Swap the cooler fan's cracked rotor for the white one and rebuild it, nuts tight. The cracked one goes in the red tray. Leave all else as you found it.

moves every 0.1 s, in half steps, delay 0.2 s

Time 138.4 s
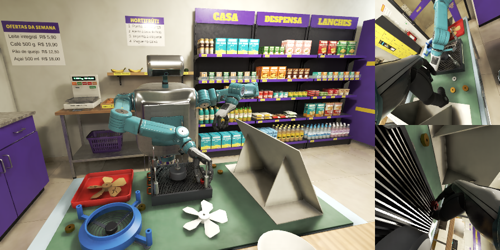C516 R516611426495572430600500494012t512531625i515574626m506544574e425554456 L541573476499600500568500573025t517481607i517426607m506457574e599532551

Rt503507499
Rt503508499
Rt503505498i500496499
Rt503509497i501491498m500500498
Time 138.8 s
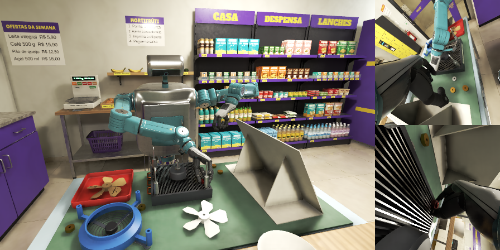C516 R516611426495572430600500494008t512536625i515575626m506544574e425554456 L541573476499600500568500573025t517481607i517426607m506457574e599532551

Rt504513495i502486497m500500497
Rt504514496i502485498m500500497
Rt503512496m500500497
Rm500500497
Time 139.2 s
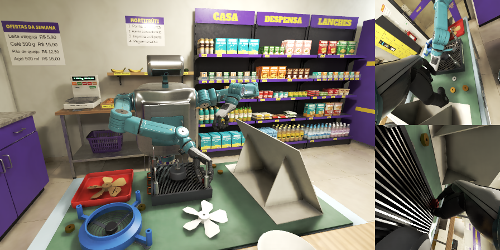C516 R516611426496572430600500494005t513538624i515574625m506544571e425554456 L542573476499600500568500573025t517481607i517426607m506457574e599532552

Ri501487497m500500497
hold
Rm500500497
hold
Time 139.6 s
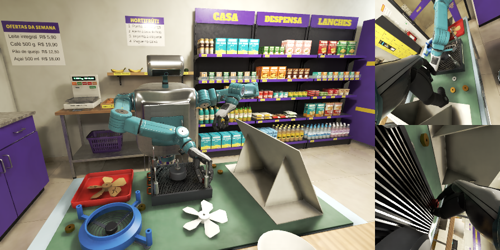C516 R516611426496572431600500494005t513538624i515573625m506544568e425554456 L542573476499600500568500573025t517481607i517426607m506457574e599532551

Rm500500497
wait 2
R499488504m500501498
R498470508
R500450508t502510497i502488498
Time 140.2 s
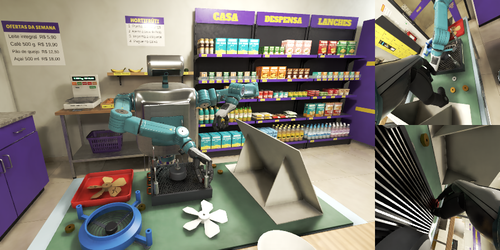C516 R516611426496572431600500494005t513538624i515574625m506544564e425554456 L542573476499600500568500573025t517481607i517426607m506457574e599532551

R500444510t501506498i501492499e498458498
R502452509t501504499i501494499m500500501
R501466506m500500502
R501482504
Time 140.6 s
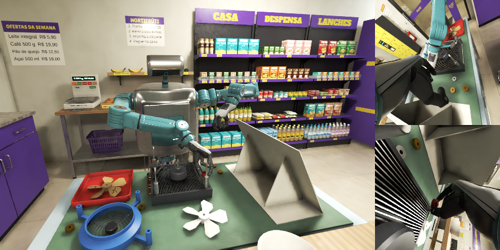C516 R516601428496572431600500494006t514537624i516573625m506545562e424547455 L541573476499600500568500573025t517481607i517426607m506457574e599532552

Rt500506498
hold
R500500500
hold
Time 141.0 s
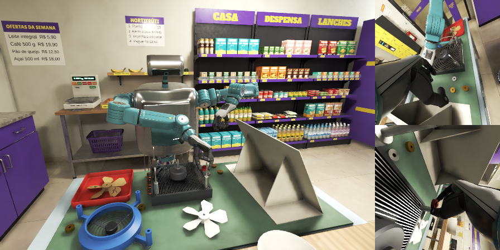C516 R516598429496572431600500494007t514537624i516573625m506545564e424545455 L541573476499600500568500573025t517481607i517426607m506457574e599532551

hold
hold
R501470496511510498500
R499442494521518496500
R496430491528522496500t501507498i500493499m500500501
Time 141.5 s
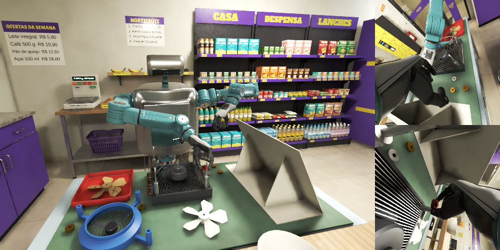C516 R516597429495573432600500493007t513537624i516573625m506545564e424544455 L541573476499600500568500573025t517481607i517426607m506457574e599532551

R489434483528524496500t501506498i500494499
R481442473526526495500
R474450468526526493500
R471464465526522491500t501506499e484484499
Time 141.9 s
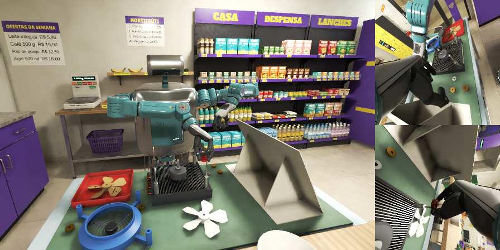C516 R514583426487585448597500476007t513537624i515573625m506545565e424537456 L541573476499600500568500573025t517481607i517426607m506457574e599532552

R469476463527520489500e478492497
R465486456527520487500e477504495
R458492450527520487500e473510494
R451496442528522485500
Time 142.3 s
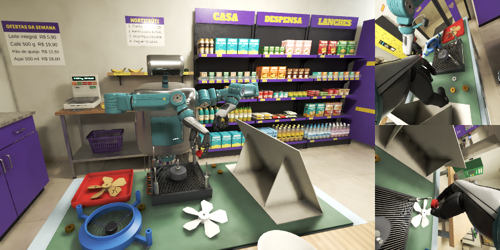C516 R508577419487594469592500461007t513537625i515573625m506545565e420535455 L541573476499600500568500573025t517481607i517426607m506457574e599532552

R447498440526522485500
R446500439524522485500
R445502441524524485500
R449502444522524482500
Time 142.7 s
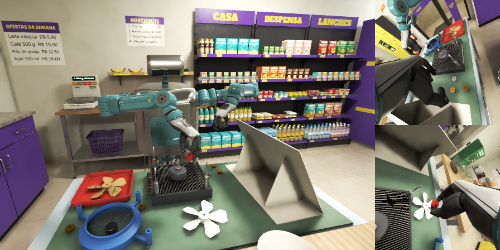C516 R498576408494599490585500447007t513537625i515573625m506545565e414539454 L541573476499600500568500573025t517481607i517426607m506457574e599532552

R450506446522522482500
R455514452521522480500
R458522456521522480500
R463532461519522479500
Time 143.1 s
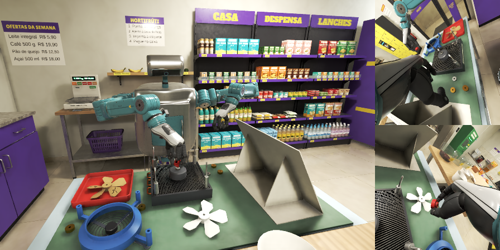C516 R487577397507599508574500433007t513537625i515573625m506545565e410543453 L541573476499600500568500573025t517481607i517426607m506457574e599532552

R472542469517522479500
R478554479517524477500
R483562484517524477500e475542503
R488572491515522477500e474546507
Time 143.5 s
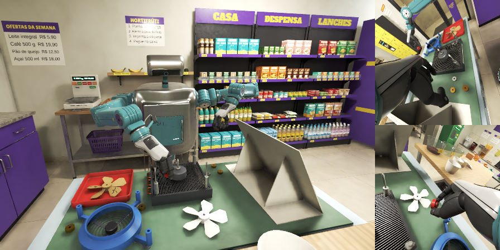C516 R481584390524595519562500422007t513537625i515573625m506545565e407550453 L542573476499600500568500573025t517481607i517426607m506457574e599532552

R493578496514522474500e473556511
R496582499514524474500e475562513
R494584499514524474500e478564516
R496582501512522474500
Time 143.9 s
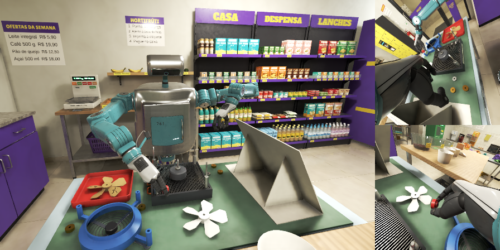C516 R479600388545586524548500412007t513537625i515573625m506545565e401562455 L541573476499600500568500573025t517481607i517426607m506457574e599532552

R496574501509520475500
R498560502506516481500
R500544502503512484500
R500524500
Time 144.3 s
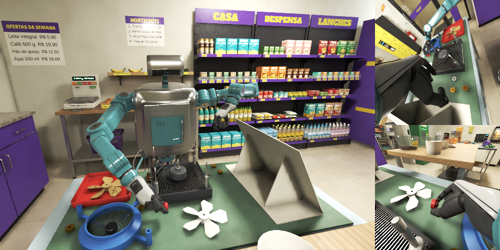C516 R479616388563574522533500406007t513537625i515573625m506545565e399574459 L541573476499600500568500573025t517481607i517426607m506457574e599532552

R498508500500502498500
hold
hold
R500502500
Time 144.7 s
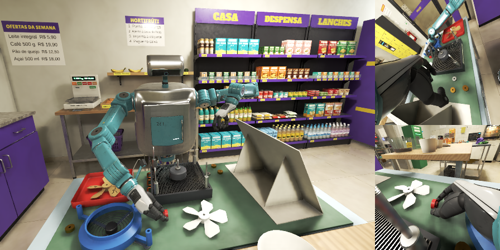C516 R479620388568571521529500404007t513537625i515573625m506545565e399577461 L542573476499600500568500573025t517481607i517426607m506457574e599532552

R502506500
R502510500502500500500
R500508500
hold
hold
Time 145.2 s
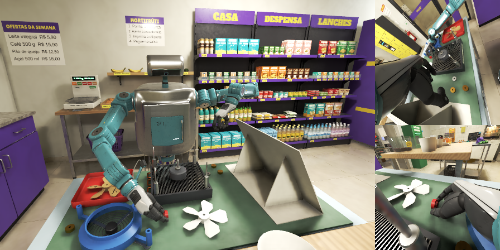C516 R479621388567571521529500404007t514537625i515573625m506545565e400577461 L541573476499600500568500573025t517481607i517426607m506457574e599532551

Rt500504499i501496500
Rt500501500i500499500
Rt500499500i500501500
Rt500498500i500501500
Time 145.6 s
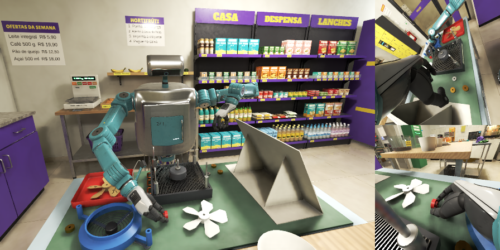C516 R479621388567571521529501404007t514537625i516574625m506545565e400577461 L541573476499600500568500573025t517481607i517426607m506457574e599532551

Rt500497500i500501500
Rt500496500i500502500
Rt500487500i500508500m500499503
Rt500477499i500509500m500499505
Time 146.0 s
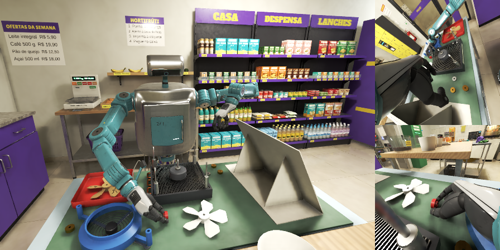C516 R479621388567571521529501404009t515536624i515576625m506545565e400577461 L541573476499600500568500573025t517481607i517426607m506457574e599532551

Rt500476499i500505500m500500506
Rt500482498i500501500m500500505
Rt500496500i500498500m500500504
Rt500505501i500497500
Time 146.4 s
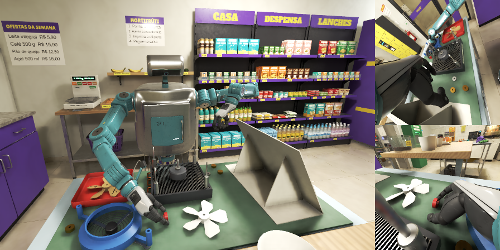C516 R479622388567571521530501404035t515513624i515584625m506544571e400577461 L541573476499600500568500573025t517481607i517426607m506457574e599532551

Rt500507501i500496500
Ri500496500
R496494499t500503500i500496500
R486478497i500497500
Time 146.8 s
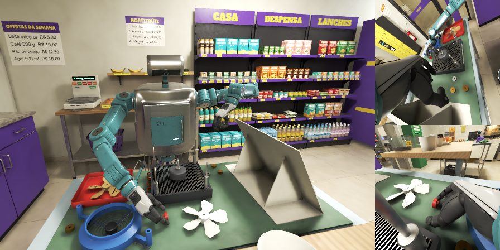C516 R479622388567571521529501404031t515515624i515580625m506544574e400577461 L541573476499600500568500573025t517481607i517426607m506457574e599532551

R483466494500500502500
R491466494496500511500
R500474498493500521500
R506482499492500529500
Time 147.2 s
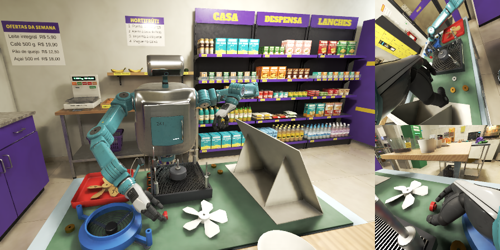C516 R477617387566572521529501404028t515517624i515577625m506544574e397574460 L541573476499600500568500573025t517481607i517426607m506457574e599532551

R510488502491500535500e512452482
R512492503488498536500
R512492501488500536500
R514494501490500539500
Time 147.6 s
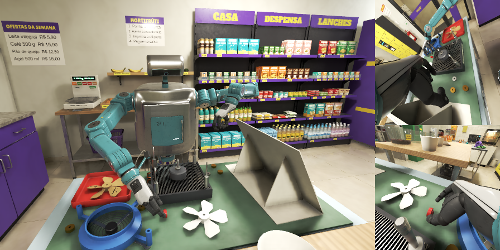C516 R478614387549586515529500404028t515517624i515577625m506544574e399565456 L541573476499600500568500573025t517481607i517426607m506457574e599532551

R516492501490500539500
R516494503488500536500
R516494503488500536500
R516494501488500536500
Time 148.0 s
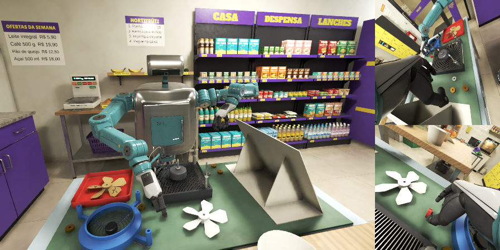C516 R480613387523597508529501404028t515517624i515577625m506544574e407558454 L542573476499600500568500573025t517481607i517426607m506457574e599532551

R516494501490500537500
R518496504490500537500
R516496503488500536500
R516498503488500536500
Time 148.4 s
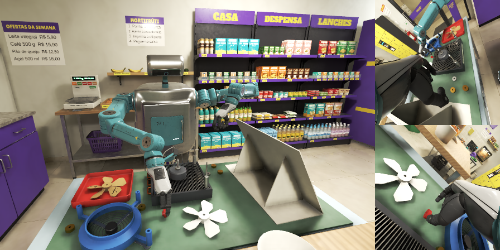C516 R482612387497600500529501404028t515517624i515577625m506544574e420554455 L541573476499600500568500573025t517481607i517426607m506457574e599532551

R516498501488500536500
R518496502488498538500
R514498503491500533500
R508500502496500518500
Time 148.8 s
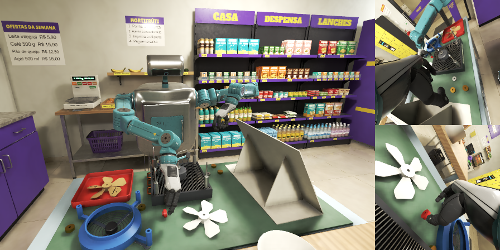C516 R484611388470595491529500404028t515517624i515577625m506544574e435553459 L541573476499600500568500573025t517481607i517426607m506457574e599532551

hold
hold
R500500500
hold
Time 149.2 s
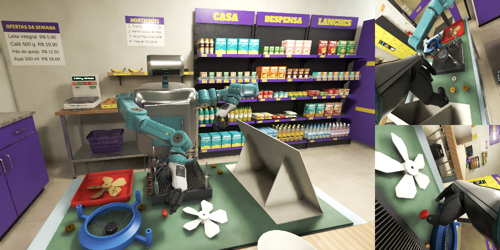C516 R485611388459591488530501404028t515517624i515577625m506544574e441554462 L541573476499600500568500573025t517481607i517426607m506457574e599532551

hold
R492526509496500509500e495526503
R486548516492500517500e497542505
R485550511e497536505
R485534501e494520501
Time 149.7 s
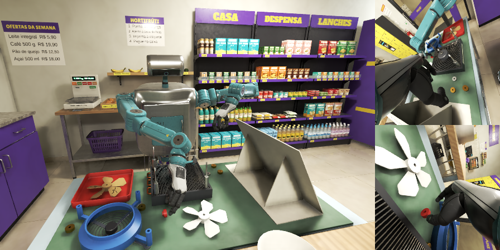C516 R484616389454588486530500404028t515517624i515577625m506544574e440558462 L541573476499600500568500573025t517481607i517426607m506457574e599532551

R490518498500500502500
hold
hold
hold
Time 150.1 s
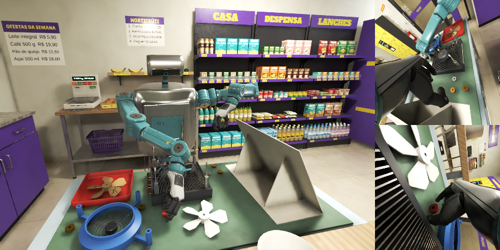C516 R482620389452587485530500404028t515517624i515577625m506544574e440561463 L541573476499600500568500573025t517481607i517426607m506457574e599532552

Rt500502500i500497500
Rt500504500i500495500
Rt500504500i500495500
Rt500504500i500495500
Rt500504500i500495500
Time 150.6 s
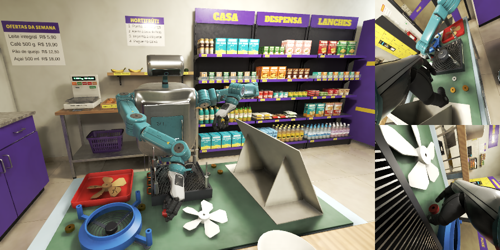C516 R482620389452587485530500404024t515520624i515573626m506544574e440561463 L542573476499600500568500573025t517481607i517426607m506457574e599532551

Rt500504500i500495500
Rt500504500i500495500
Rt500504500i500495500
Rt500504500i500494500
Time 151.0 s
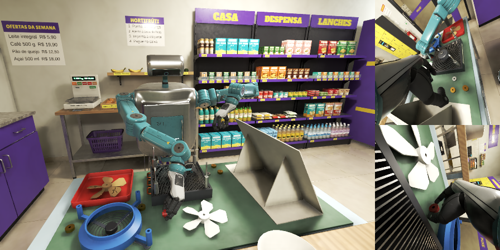C516 R482620389452587485530500404016t515524624i516568626m506544574e440561463 L541573476499600500568500573025t517481607i517426607m506457574e599532551

Rt500501499i500497499
Rt501506499i501493498m500500499
Rt501512497i502489496m500500497
Rt501514496i501488496
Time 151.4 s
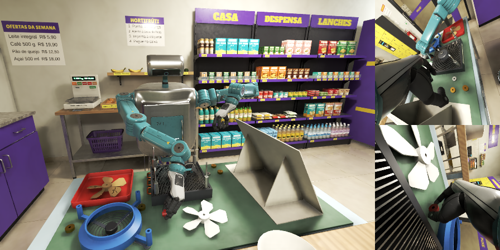C516 R482620389452587485530500404014t515525624i515564626m506544574e440561463 L541573476499600500568500573025t517481607i517426607m506457574e599532551

Ri501488496m500500497
Rt501513497m500500497
Rm500500497
Rm500500497
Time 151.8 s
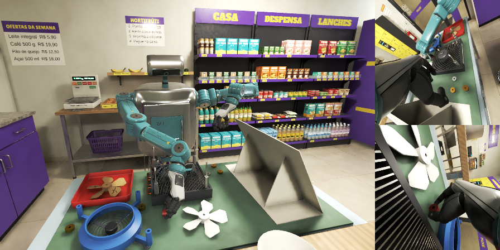C516 R482620389452587485530500404012t515527624i515564625m506544570e440561463 L541573476499600500568500573025t517481607i517426607m506457574e599532551

hold
Rm500500497
hold
Rm500500497
hold
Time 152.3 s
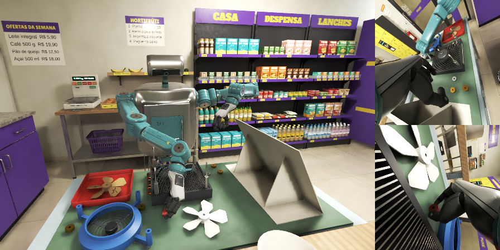C516 R482620389452587485530500404012t515527624i515564625m506544565e440561463 L541573476499600500568500573025t517481607i517426607m506457574e599532551

hold
R498480500501500494500
R497462497505500487500
R495460495507500477500t500513497m500501499
R495470497509500469500
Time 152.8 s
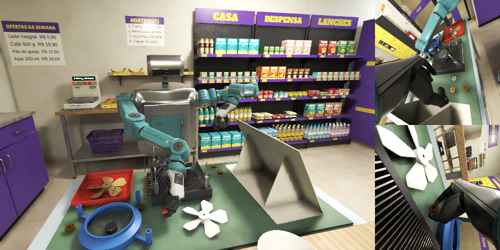C516 R481616389456589486530500404012t515527624i515564625m506544564e436559460 L542573476499600500568500573025t517481607i517426607m506457574e599532552

R495476495512500464500
R493480494512498464500
R493484494512500464500
R493486494512500464500
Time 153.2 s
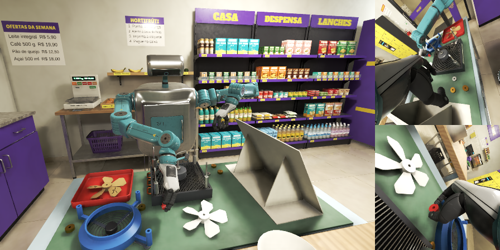C516 R481611388479598493530500405012t514527624i515564625m506545563e423557456 L541573476499600500568500573025t517481607i517426607m506457574e599532552

R495490495512500462500e448506495
R495494497512500462500
R493496496512500464500
R493500496510500463500
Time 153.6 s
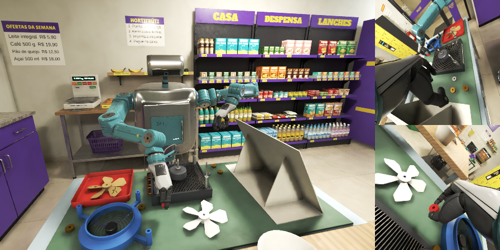C516 R481609388507600502530500405012t514527624i515564625m506545563e412559455 L541573476499600500568500573025t517481607i517426607m506457574e599532552

R494506499510500461500
R494510499512500462500
R494514501512500464500
R495518503512500464500
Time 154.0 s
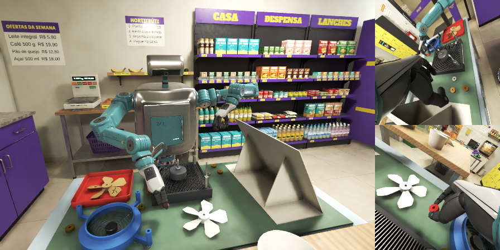C516 R481609388534594510530500405012t514527624i515564625m506545563e404565456 L541573476499600500568500573025t517481607i517426607m506457574e599532552

R493520503512500464500
R496522501512500464500
R496528501509500465500
R496536501509500469500
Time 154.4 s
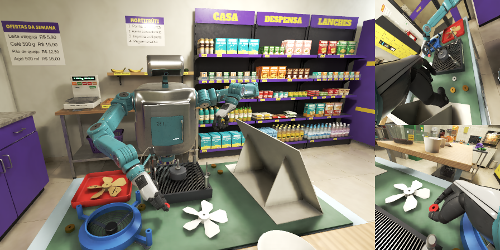C516 R481613388557580518530500405012t514527624i515564625m506545563e399573459 L541573476499600500568500573025t517481607i517426607m506457574e599532552

R496538501507500477500
R500536502505500485500
R502522500
R500508500
